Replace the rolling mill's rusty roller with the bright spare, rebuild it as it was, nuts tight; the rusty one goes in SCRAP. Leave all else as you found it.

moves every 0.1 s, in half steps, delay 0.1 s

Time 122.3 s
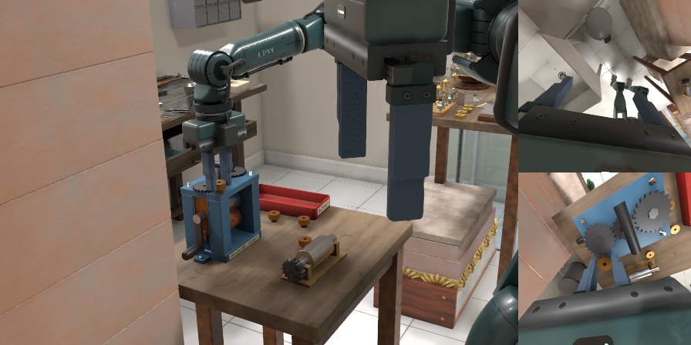C521 R476606508500600500565500576025e535541554 L517544348500600500488500599110e591494339

R500500498500392500500
R500500498500394500500
R500500498500392500500
R500500498500400500500
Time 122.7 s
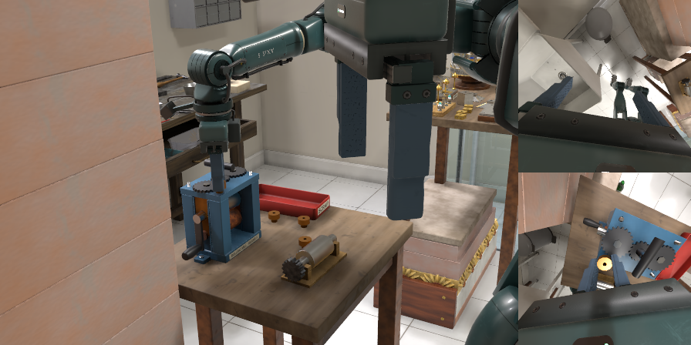C521 R476606508500600500488500599025e535542554 L517544348500600500488500599110e591494339

R500500498500438500500
R500502498500478500500
hold
hold
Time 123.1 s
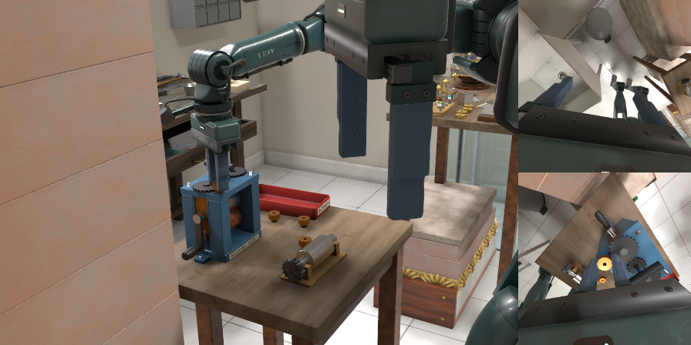C521 R476606508500600500451500587025e535542554 L517544348500600500488500599110e591494339

R500502498500500500510
R500502498500500500508
R500500500
hold
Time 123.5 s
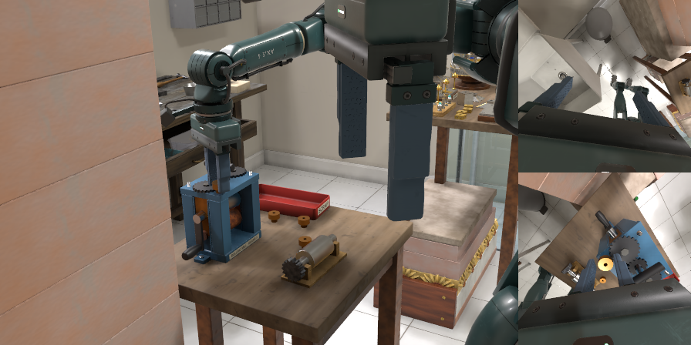C521 R476606507500600500451500587033e535543554 L517544347500600500488500599110e591494339

R500500502500508500500
R500500500500546500500
R500500500500588500500e500494500
R500500500500604500500
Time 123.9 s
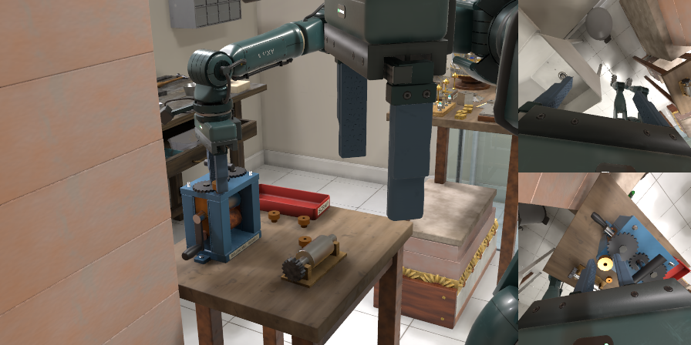C521 R476606507500600500465500594033e535543554 L517544348500600500488500599110e591494339

R500500500500606500500
R500500500500606500500
R500500500500606500500
R500500500500610500500
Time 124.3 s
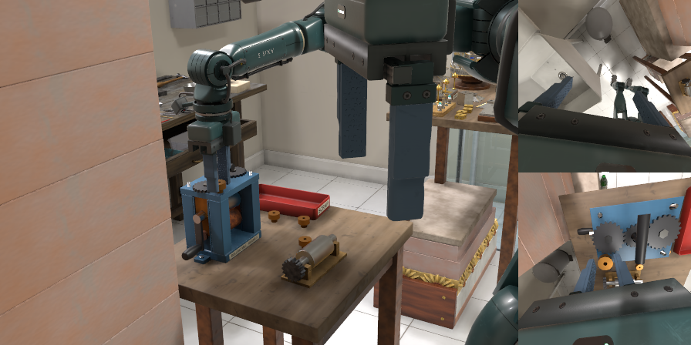C521 R476606507500600500553500585033e535542554 L517544348500600500488500599110e591494339

R500500500500608502500e503494505
R500500500500608502500
R500500500498606500500
R500500500498606500500
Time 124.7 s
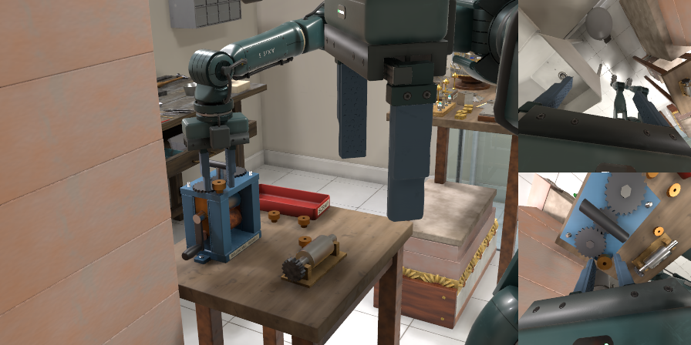C521 R476606507500600500596500529033e535542555 L517544347500600500488500599110e591494339

R500500502500606500500
R500500500500606500500
R500500500500606500500
R500500500500608500500e500494500
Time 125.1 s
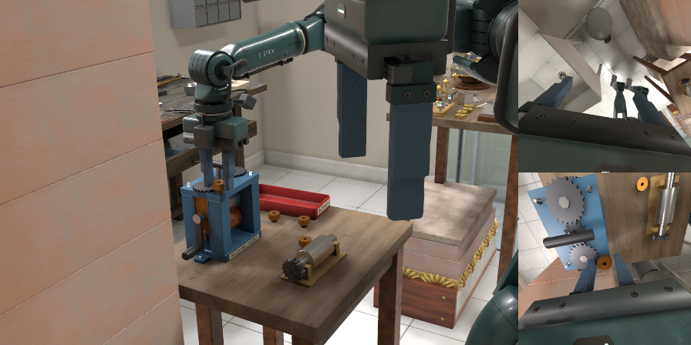C521 R476606508500600500581500441033e535542555 L517544348500600500488500599110e591494339

R500500500500608500500
R500500500498606500500
R500500500498608500500
R500500500500608500500
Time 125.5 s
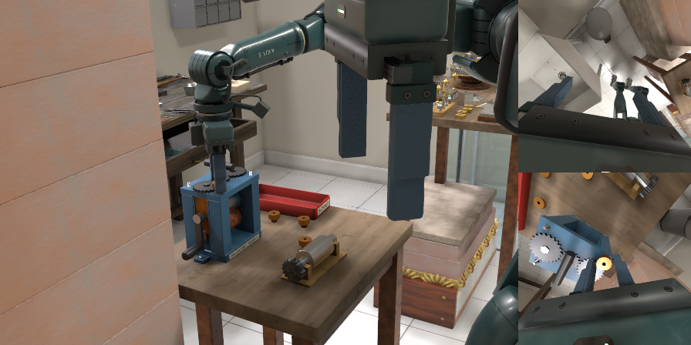C521 R476606508500600500512500401033e535542555 L517544348500600500488500599110e591494339

R500500500500608498500
R500500498500606498500
R500500500500608500500e500494500
R500500500500610500500
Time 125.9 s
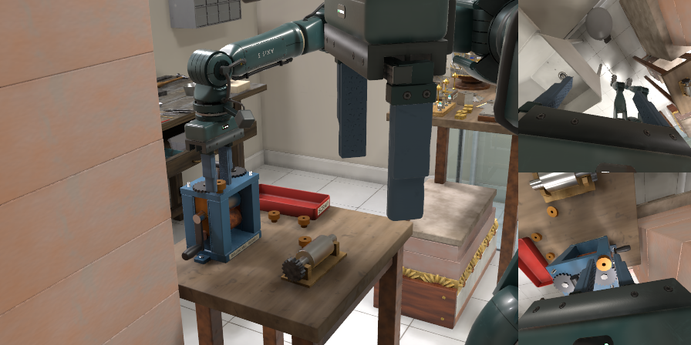C521 R476606507500600500436500424033e535542554 L517544348500600500488500599110e591494339

R500500500500608500500
R502502500500606500500
R500500500500606500500
R500500500500606500500
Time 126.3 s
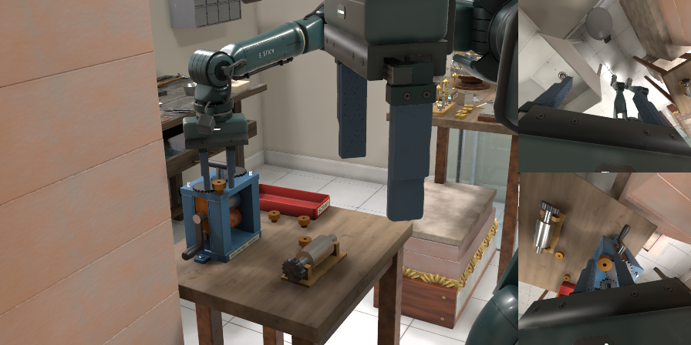C521 R477606507500600500400500496033e535542555 L517544348500600500488500599110e591494339

R500500500500598500500e500496500
R500500500500562500500
hold
hold
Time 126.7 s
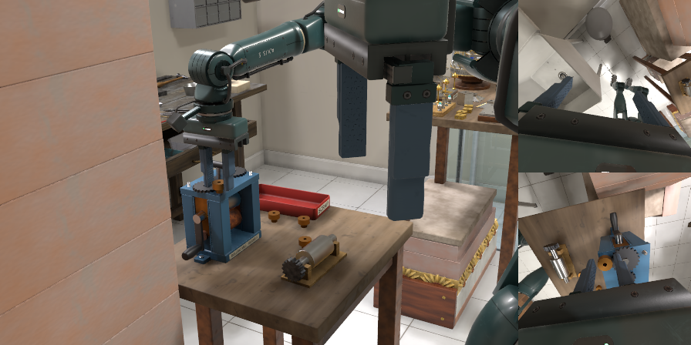C521 R476606507500600500414500552033e535542554 L517544348500600500488500599110e591494339

hold
R500500500500500500467
hold
hold
hold
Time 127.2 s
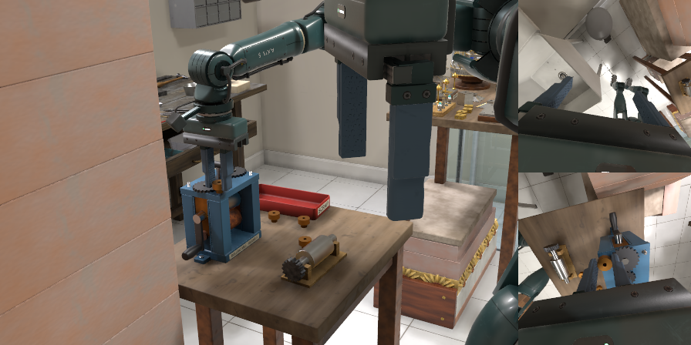C521 R476606508500600500415500552025e535542554 L517544348500600500488500599110e591494339

hold
hold
R502500500500474500500
R502500500500432500500
R500500500500404500500
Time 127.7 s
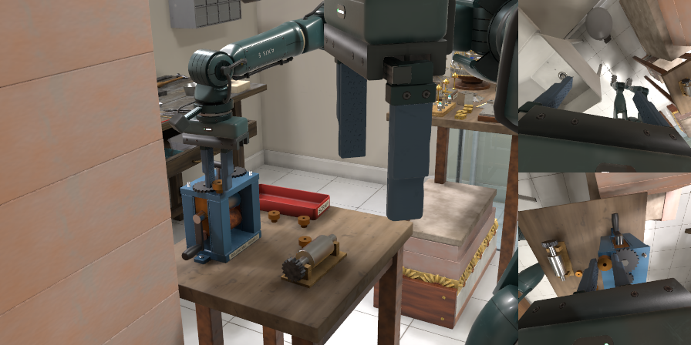C521 R476606508500600500411500545025e535542555 L517544348500600500488500599110e591494339

R500500500500392500500
R500500500500392500500
R500500500500392500500
R500500500500392500500e498494498 Le500500502
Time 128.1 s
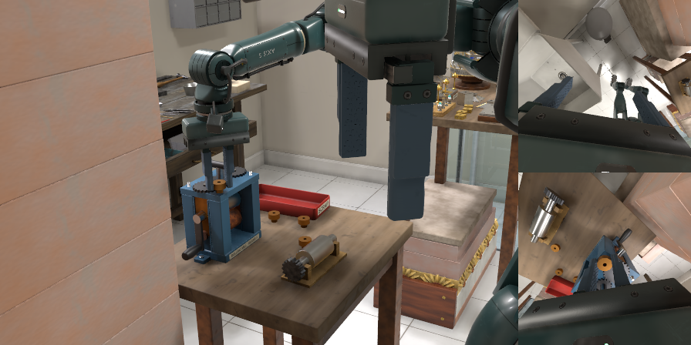C521 R477606507500600500409500459025e535542555 L517544348500600500488500599110e591494339

R500500500500394500500
R498500500500392500500
R498500500502392500500
R498500500502392500500
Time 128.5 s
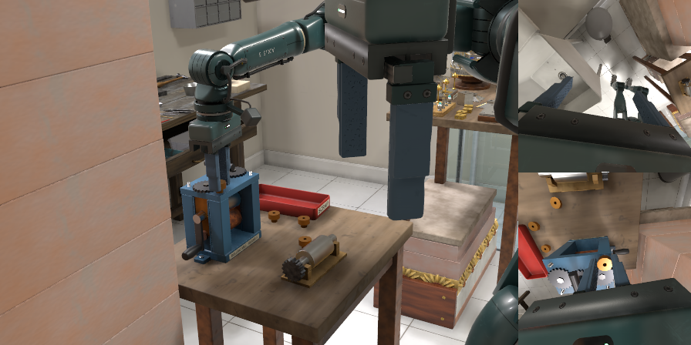C521 R477606508500600500457500410025e535542555 L517544348500600500488500599110e591494339

R498500498500392500500
R498500498500394500500
R498500498500392502500
R498500498500392502500
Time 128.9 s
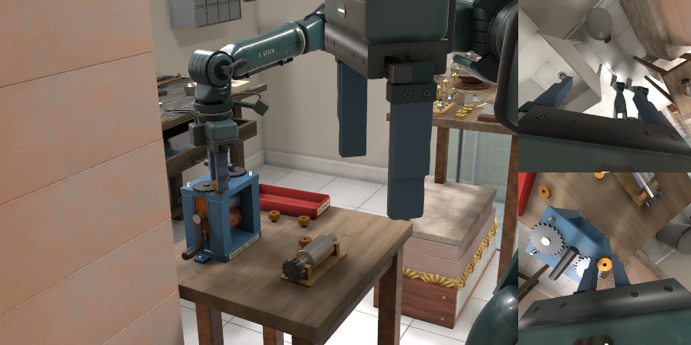C521 R477606508500600500547500412025e535542555 L517544348500600500488500599110e591494339

R498500498500392500500e498494498
R499500496500392500500
R499500496500392502500
R499500496500394502500
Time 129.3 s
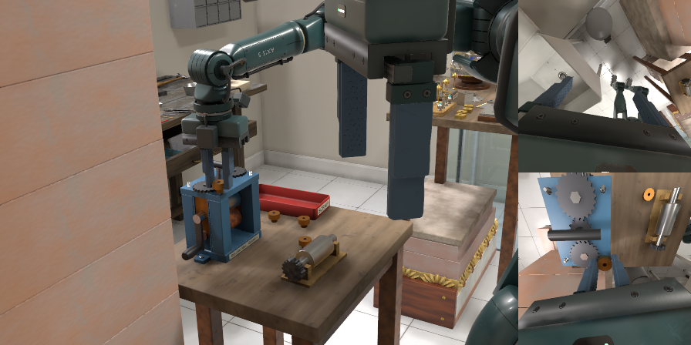C521 R477606508500600500597500474025e535542555 L517544348500600500488500599110e591494339

R501500496500392502500
R501500496500392502500
R501500496500392500500
R501500496500392500500
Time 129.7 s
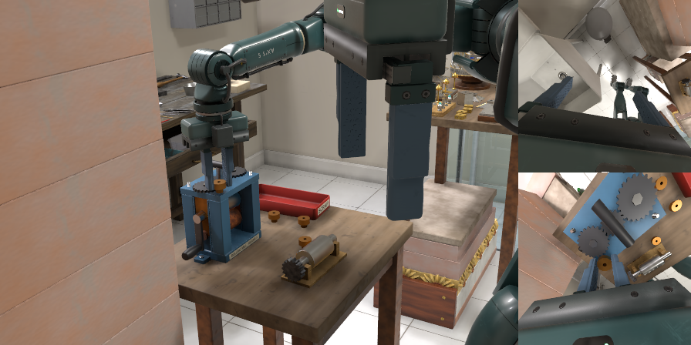C521 R476606508500600500585500553025e535542555 L517544348500600500488500599110e591494339

R501500496500390500500
R503500496500392500500e502494502
R503500496500392500500
R503500496500392500500
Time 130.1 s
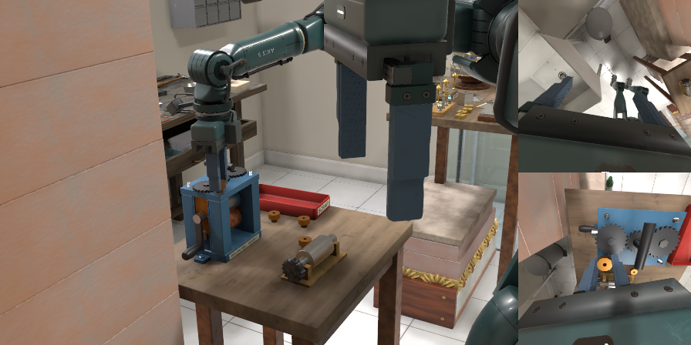C521 R476606508500600500518500598025e535542555 L517544348500600500488500599110e591494339

R502500498500394500500
R502500498500416500500
R502500498500460500500
hold
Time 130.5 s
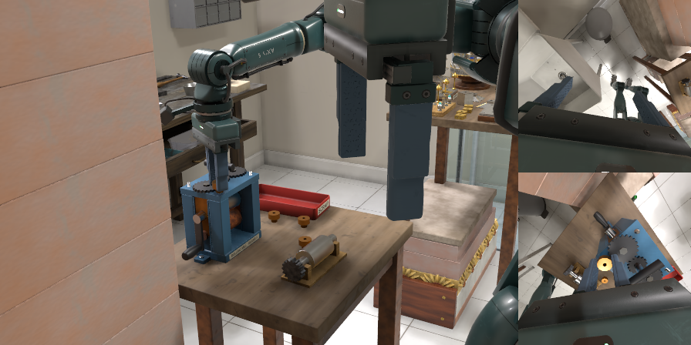C521 R476606508500600500456500590025e535542555 L517544348500600500488500599110e591494340

hold
R502500498500500500510
R502500498500500500508
hold
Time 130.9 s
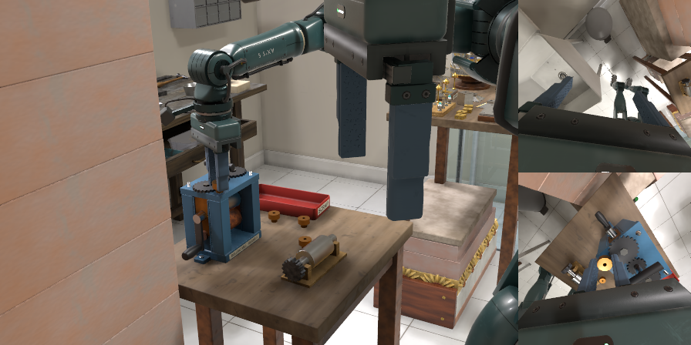C521 R476606508500600500451500587026e535542555 L517544348500600500488500599110e591494340

R500500500500502500500
R500500502500510500500
R500500500500546500500
R500500500500586500500
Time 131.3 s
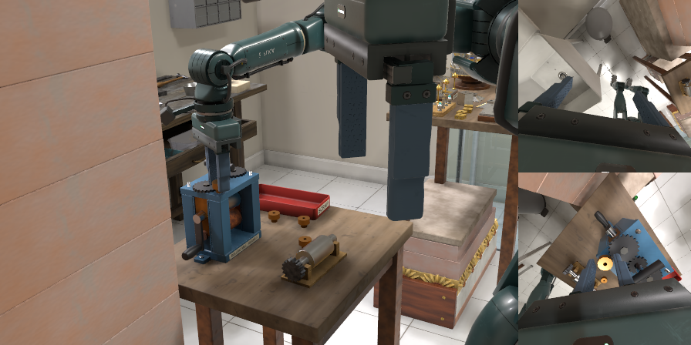C521 R476606508500600500458500591033e535542555 L517544348500600500488500599110e591494340

R500500500500604500500e500494500
R500500500500608500500
R500500500500606500500
R500500500498608500500
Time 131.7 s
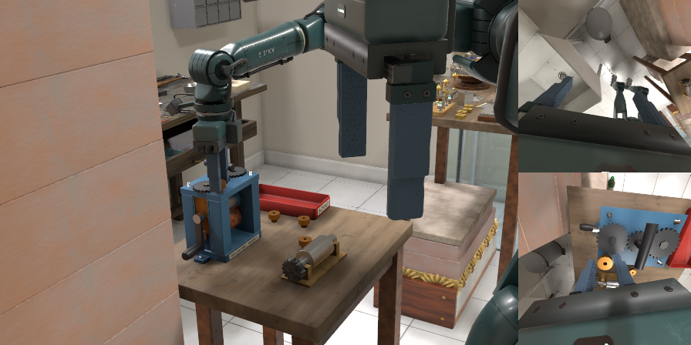C521 R477606507500600500535500594033e535542555 L517544348500600500488500599110e591494339

R500500500498608500500
R500500500500608500500
R500500500500608500500
R500500500500606500500e500494500
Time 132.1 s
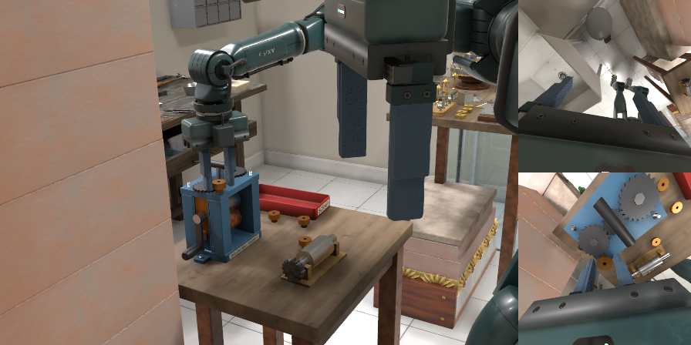C521 R476606508500600500592500538033e535542555 L517544348500600500488500599110e591494339

R500500500500606500500
R500500500500606500500
R500500500500608500500
R500500500498608500500
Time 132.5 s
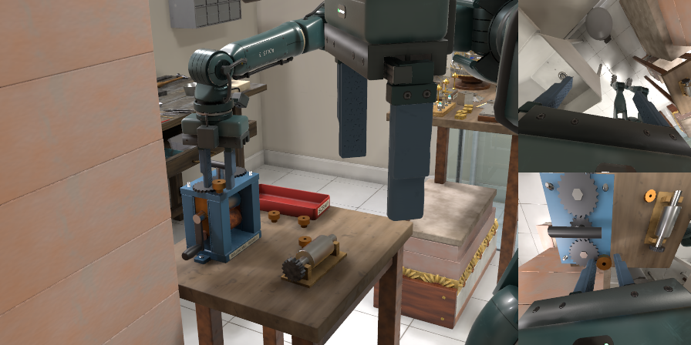C521 R477606508500600500591500459033e535542555 L517544348500600500488500599110e591494339

R500500500498608500500
R500500500500608500500e500496500
R500500500500606500500
R500500498500608500500
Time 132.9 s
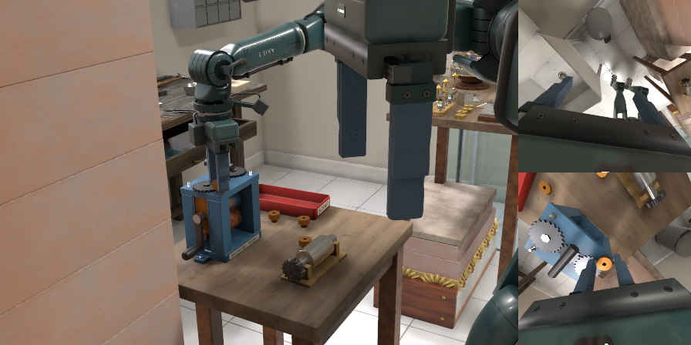C521 R476606508500600500532500405033e535542555 L517544348500600500488500599110e591494339

R500500500500608500500
R500500500500608500500
R500500500500608500500e500496500
R500500500500608500500
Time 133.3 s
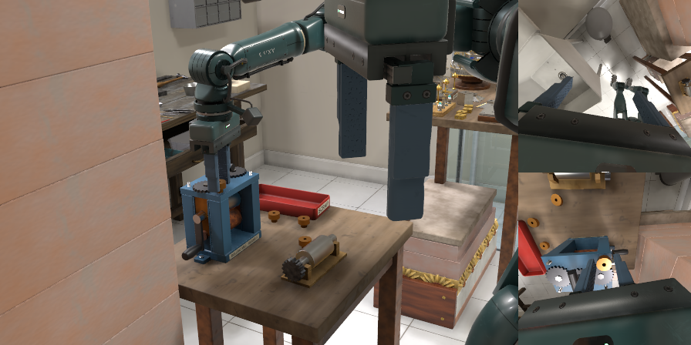C521 R477606507500600500452500412033e535542555 L517544348500600500488500599110e591493339

R500500500500606500500
R500500500500606498500
R500500500498606500500
R500500500498608500500e500494502
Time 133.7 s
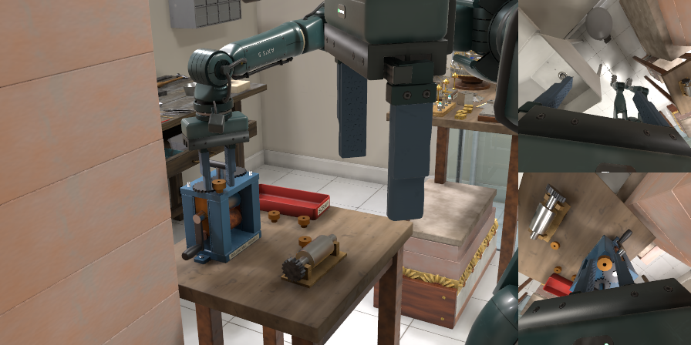C521 R476606507500600500403500476033e535542554 L517544348500600500488500599110e591493339

R500500500500608500500
R500498500500600500500
R500500500500560500500
R500502502500522500500
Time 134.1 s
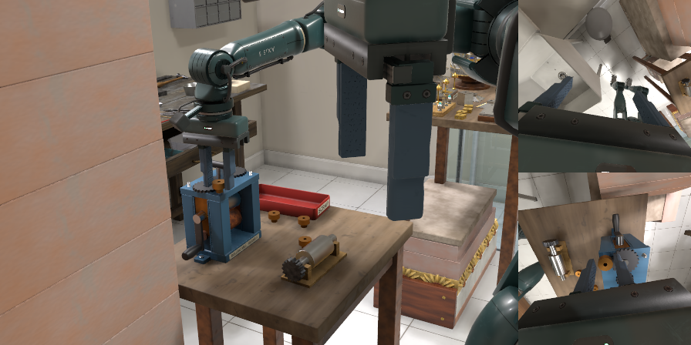C521 R476606507500600500413500548033e535541555 L517544347500600500488500599110e591494340

hold
hold
R500500500500498498467
hold
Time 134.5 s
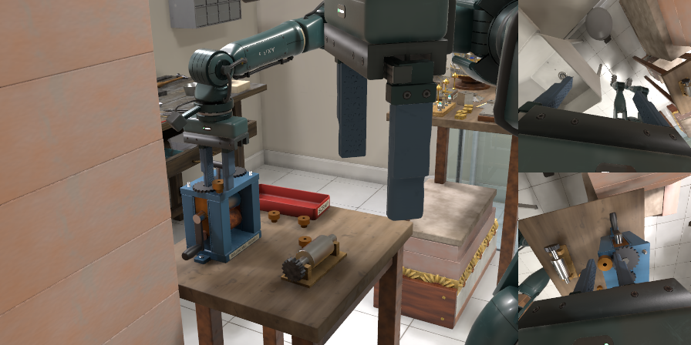C521 R476606508500600500415500552033e535541555 L517544348500600500488500599110e591494340

R500500500500500500500
hold
R500500500500492500500
R500500498500454500500
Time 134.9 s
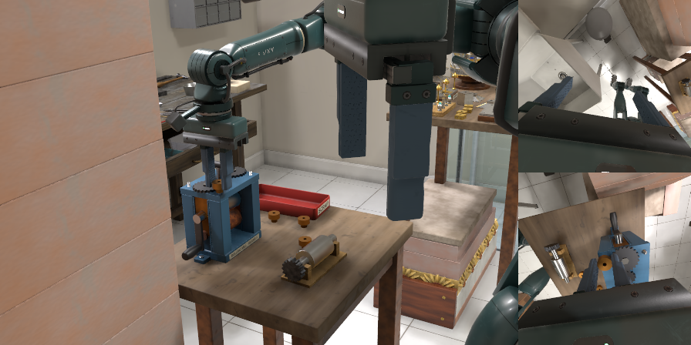C521 R476606508500600500414500552025e535541555 L517544348500600500488500599110e591494340

R500500498500414500500
R500500500500396500500
R500500500500394500500
R500500500500394502500
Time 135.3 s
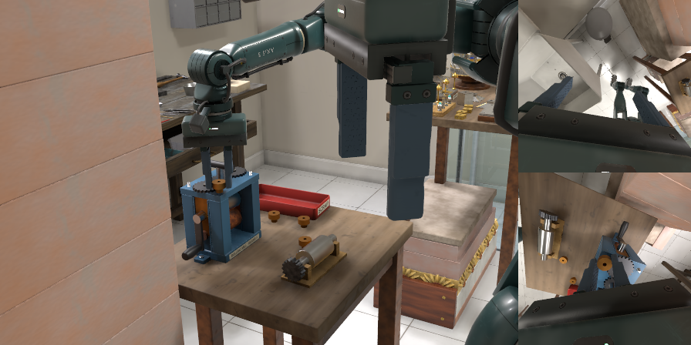C521 R476606508500600500401500490025e535542554 L517544348500600500488500599110e591494340

R500500500500392502500e498492500
R500500500500392502500
R500500500500392502500
R498500498500392500500
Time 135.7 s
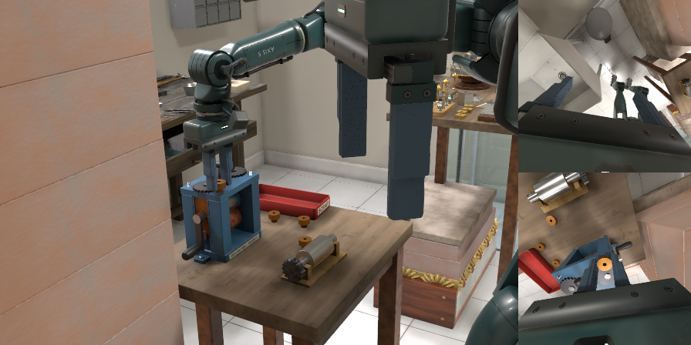C521 R477606508500600500441500420025e535541554 L517544348500600500488500599110e591494340

R498500498500394500500
R498500498500392502500
R498500498500394502500
R498500498500394500500
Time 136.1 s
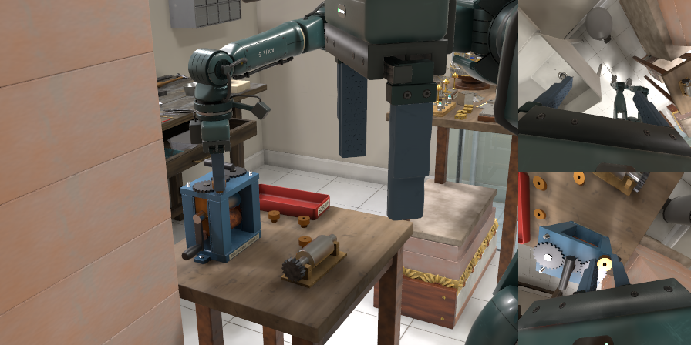C521 R477606508500600500518500402025e535542555 L517544348500600500488500599110e591494340

R498500498500392500500
R498500498500392500500
R498500498500392500500e500492500
R498500498500392500500
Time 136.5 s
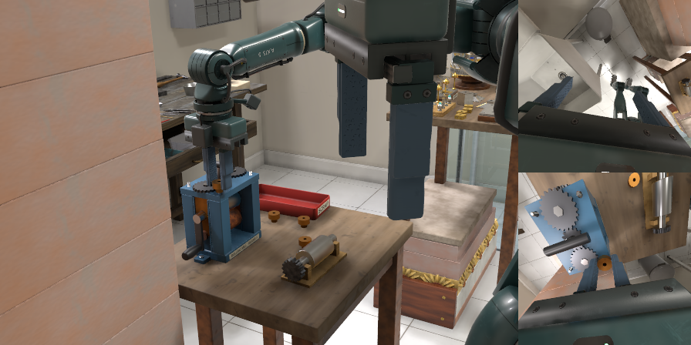C521 R477606508500600500578500438025e535542555 L517544348500600500488500599110e591494340

R499500496500392500500
R501500496498392500500
R501500496498392500500
R501500496500394500500
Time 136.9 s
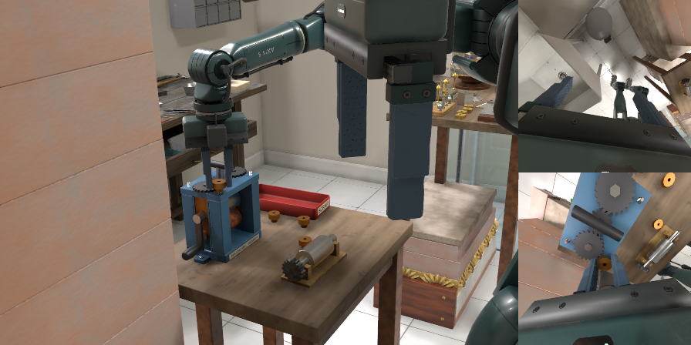C521 R476606508500600500597500525025e535542555 L517544348500600500488500599110e591494340

R501500496500392500500
R501500496500390500500
R501500496500392500500
R501500496500392500500e500492500
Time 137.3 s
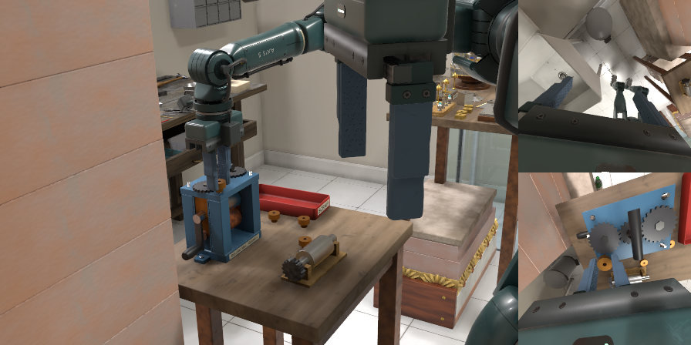C521 R476606508500600500547500588025e535542555 L517544348500600500488500599110e591494340

R502500498500394500500
R502500498500392500500
R502500498500400500500
R502500498500438500500
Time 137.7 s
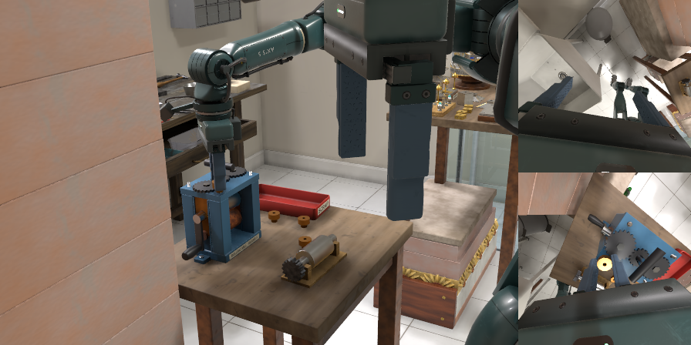C521 R476606508500600500477500597025e535542555 L517544348500600500488500599110e591494339

hold
hold
R502500498500500500500
R502500498500500500510
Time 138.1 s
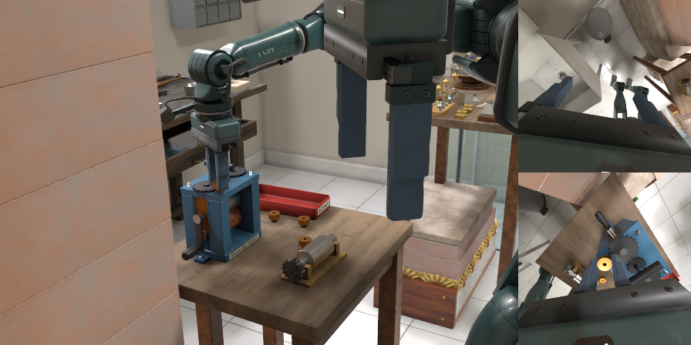C521 R476606508500600500452500587025e535542555 L517544348500600500488500599110e591494339

R502500498500500500508
R500500500
hold
R500500500500508500500
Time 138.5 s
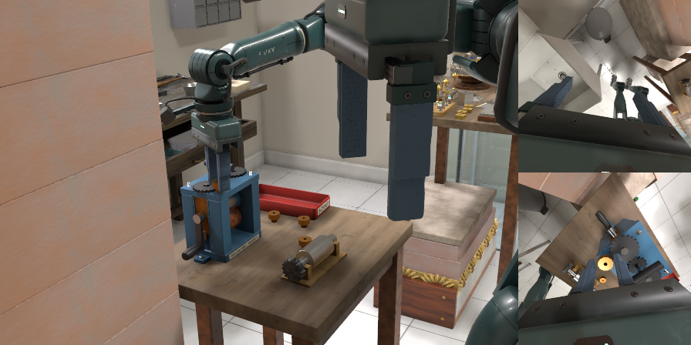C521 R476606507500600500451500587033e535542555 L517544347500600500488500599110e591494339

R500500500500546500500
R500500500500586500500
R500500500500604500500
R500500500500606500500
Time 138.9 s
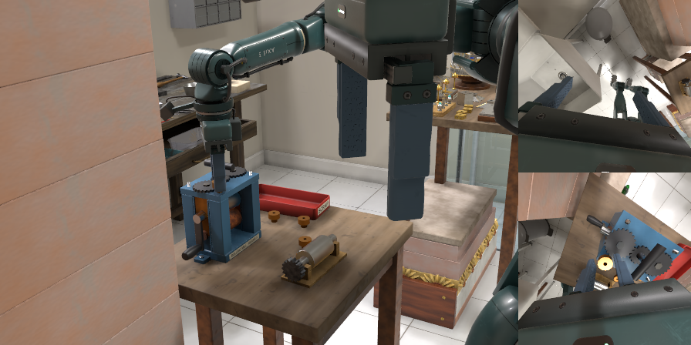C521 R476606507500600500494500600033e535542555 L517544348500600500488500599110e591494339

R500500500498608500500
R500500500498608500500e502494502
R500500500500606500500
R500500500500606500500
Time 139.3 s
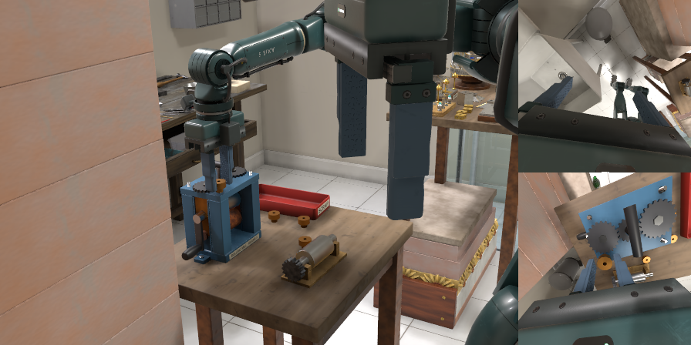C521 R476606507500600500569500572033e535542555 L517544348500600500488500599110e591494339

R500502500500608500500
R500500500500606500500
R500500500500608500500
R500500500498608500500
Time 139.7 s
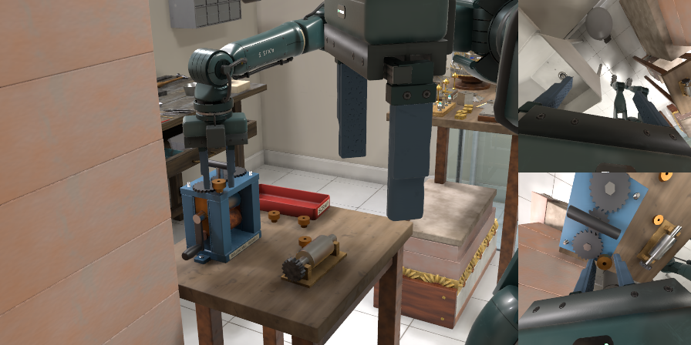C521 R476606507500600500600500498033e535542555 L517544348500600500488500599110e591494339

R500500500498606500500e502496502
R500500500500608500500
R500498500500608500500
R500500500500606500500
